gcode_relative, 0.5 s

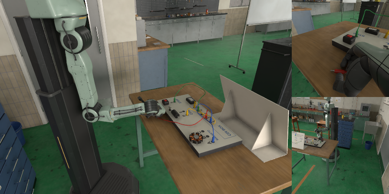R 325 278 -1, -49 23 -84, 41 91 1, 10, tips 22 36 129, 23 78 130, 8 53 90, -13 48 80. Base. Camera 758 -650 700, -40 78 -48, 90 43 -5

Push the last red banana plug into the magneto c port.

G91 G1 X0.4 Y0.2 Z-0.7 A0.0 B0.0 C0.0 S2.1
M100 (thumb) 0.1 5.3 -0.5
M100 (index) 0.7 -8.4 -0.3
